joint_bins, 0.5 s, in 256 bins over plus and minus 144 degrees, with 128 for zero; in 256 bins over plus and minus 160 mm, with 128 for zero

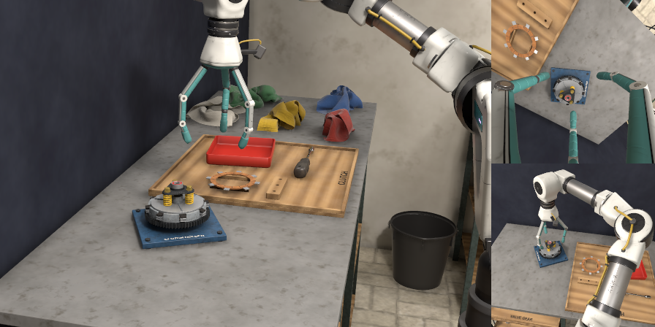R joints 130 22 -112 78 -60 87 137, 585 -22 202, 3 1 -100, -6 100 1, 110, tips 0 -61 200, 53 31 200, -53 31 200. Torso joints 258. Base. Camera 274 1241 609, 18 -92 -34, -98 -20 2

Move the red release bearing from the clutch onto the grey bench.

127 134 129 142 112 112 110 112 128 134 128 123 125 128 133 125 128 127 128 128 128
